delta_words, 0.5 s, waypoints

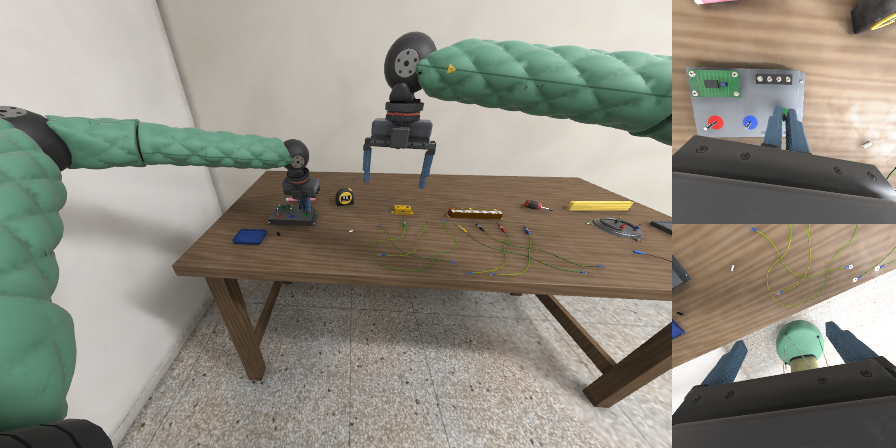R 129 182 475, 0 100 0, 96 0 -27, 110. L -107 378 703, 7 97 25, 96 0 -27, 7. Camera 1228, 0 53 85, 100 0 0

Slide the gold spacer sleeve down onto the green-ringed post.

R right 0 tipaway 0 L left 1 down 7 tipaway 0 close 7
